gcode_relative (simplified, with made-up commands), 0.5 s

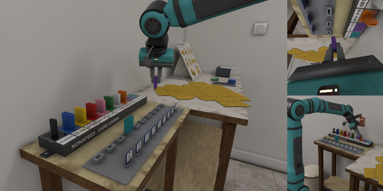R 655 -132 126, 15 -47 -87, 95 31 0, 11. Camera 415 482 258, 41 -87 -29, -90 -44 4

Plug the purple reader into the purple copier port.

G91 G1 X45.1 Y0.5 Z4.6 A0.0 B-0.4 C21.3 S0.5
